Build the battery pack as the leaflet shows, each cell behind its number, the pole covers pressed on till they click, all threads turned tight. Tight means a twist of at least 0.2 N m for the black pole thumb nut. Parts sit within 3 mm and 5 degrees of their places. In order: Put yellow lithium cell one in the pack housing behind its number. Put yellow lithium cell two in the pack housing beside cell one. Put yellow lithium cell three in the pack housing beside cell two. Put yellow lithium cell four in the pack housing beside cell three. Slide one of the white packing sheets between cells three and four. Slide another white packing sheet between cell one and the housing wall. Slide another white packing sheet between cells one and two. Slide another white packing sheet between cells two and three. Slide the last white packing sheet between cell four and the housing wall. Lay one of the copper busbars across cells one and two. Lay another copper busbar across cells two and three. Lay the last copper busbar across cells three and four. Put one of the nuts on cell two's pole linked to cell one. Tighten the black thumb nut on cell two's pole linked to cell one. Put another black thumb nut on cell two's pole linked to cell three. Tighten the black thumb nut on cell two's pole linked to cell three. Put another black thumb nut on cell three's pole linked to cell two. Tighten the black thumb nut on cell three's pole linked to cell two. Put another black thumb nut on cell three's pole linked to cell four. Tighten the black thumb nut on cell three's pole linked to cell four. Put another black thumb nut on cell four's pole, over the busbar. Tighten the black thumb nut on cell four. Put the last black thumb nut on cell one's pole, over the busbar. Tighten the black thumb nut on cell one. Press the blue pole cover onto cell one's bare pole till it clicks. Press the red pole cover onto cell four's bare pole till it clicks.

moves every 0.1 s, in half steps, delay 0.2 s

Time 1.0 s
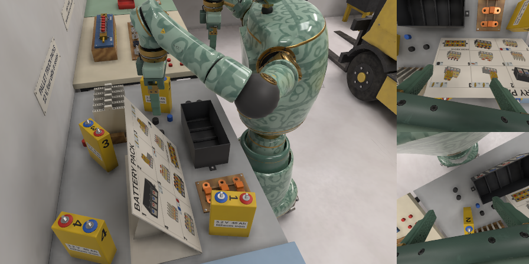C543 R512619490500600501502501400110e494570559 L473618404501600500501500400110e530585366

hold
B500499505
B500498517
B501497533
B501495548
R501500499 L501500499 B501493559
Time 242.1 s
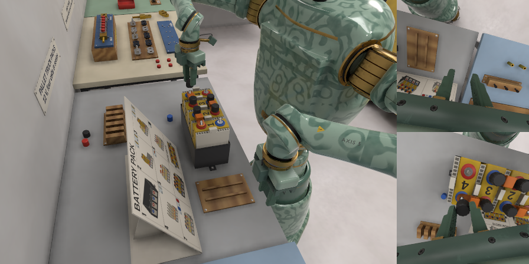C543 R493641463500600500564500424026e486582536 L541645345500600500524500403032e604577312

R500530500500506500500
R502518501500546500500
R502516501500590500500
R503514500498612499500
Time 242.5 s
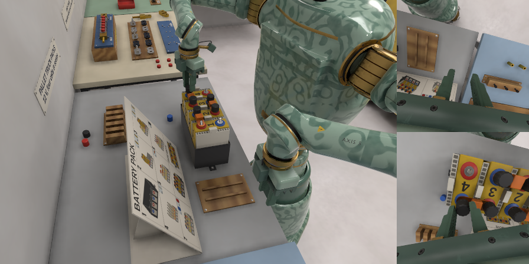C543 R493647463499600500559500420026e486584535 L542645345500600500524500403032e604577312

R501504498497616500500
R500502497498614499500
R500502497498614499500
R500502497497616500500
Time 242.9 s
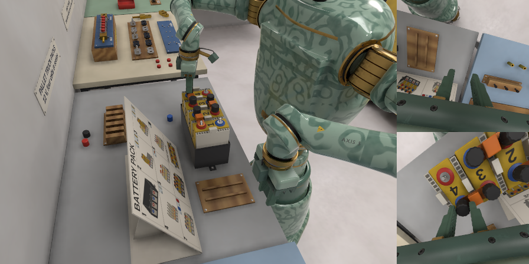C543 R493648463500600501482501402026e486589535 L542645345500600500524500403032e604577312

R501502498497616500500
R501502498497614500500
R501502498497614500500
R500502500499616502500
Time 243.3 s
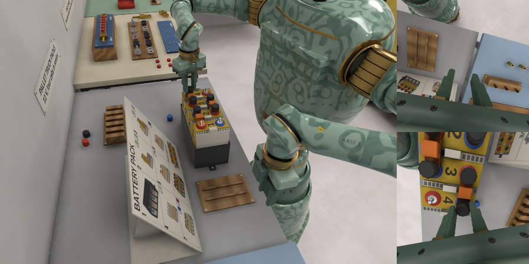C543 R493648463500600501413500450026e486593535 L541645345500600500524500403032e604577312

R500502500500616500500
R500502500498614499500
R501502498497616500500
R501502498500616500500
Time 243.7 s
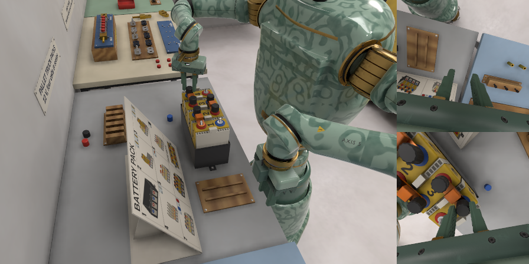C543 R493648463500600501406500533026e487598535 L542645345500600500524500403032e605577312

R501502498498614499500
R503502500498614499500
R503502500498616499500
R503502500498616499500
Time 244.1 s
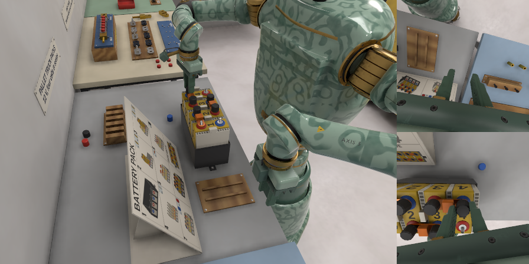C543 R493648463500600500464500593026e488604535 L541645345500600500524500403032e604577312

R503502500498614499500e504516498
R503502500498614499500e502506501
R501502498497616500500e502502501
R501502498497616500500e502500501
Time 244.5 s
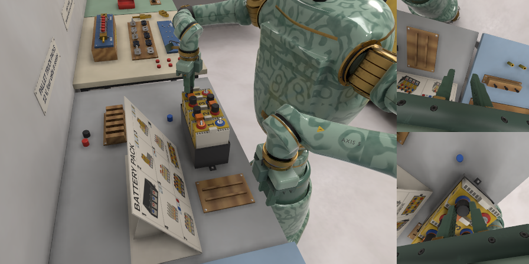C543 R493649463500600500547499588026e489608534 L541645345500600500524500403032e604577312

R501502498497614500500e503504500
R501502498499614502500e503508500
R501502498499608502500
R501502498499568502500
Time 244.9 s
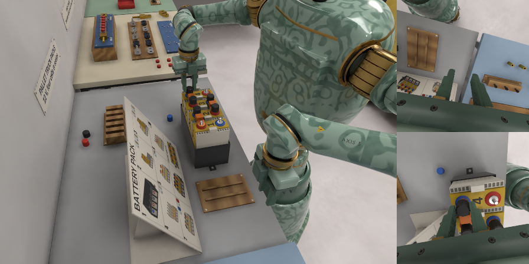C543 R493649464500600500598500522026e489608534 L541645345500600500524500403032e604577312

hold
R501502498500504500500
hold
R501502498500492500510
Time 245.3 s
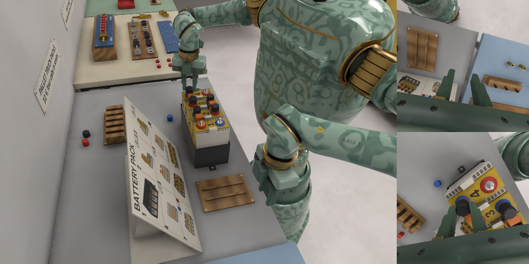C543 R493649464500600500598500481026e489610534 L541645345500600500524500403032e604577312

R501500498500450500507
R500498497499404502500
R500496500499386502500
R502496501500382500500
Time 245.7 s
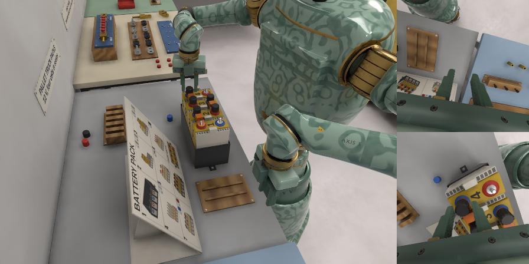C543 R493649463500600500600500507033e489609534 L541645345500600500524500403032e605577312

R500496500500382500500
R500498500500382500500
R500498500502382501500
R500498500502382501500
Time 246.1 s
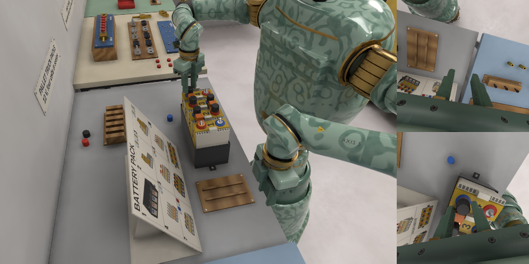C543 R493648463500600500558500582033e488603535 L541645345500600500524500403032e605577312

R500498500500382500500
R500498500500382500500
R500498500500380500500
R500500500500380500500
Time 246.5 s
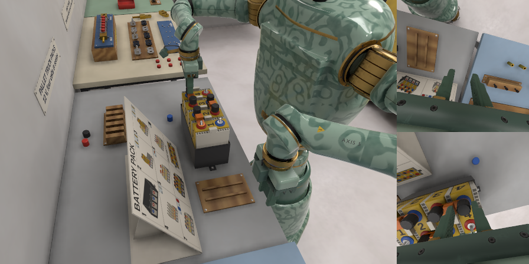C543 R493648463500600500472500596033e487597535 L541645345500600500524500403032e604577312

R500500500500382500500
R502498501500382500500
R502498501500382500500
R500498500500382500500
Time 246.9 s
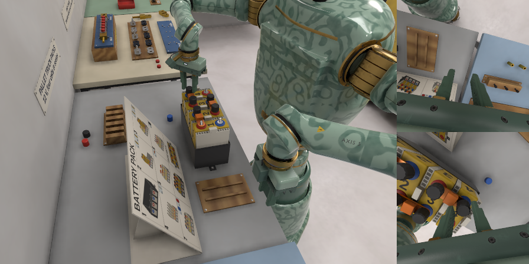C543 R493648463500600500407500538033e486592535 L541645345500600500524500403032e604577312

R500500500499380502500
R500500500502380501500
R500498500502382501500
R501498498500382500500
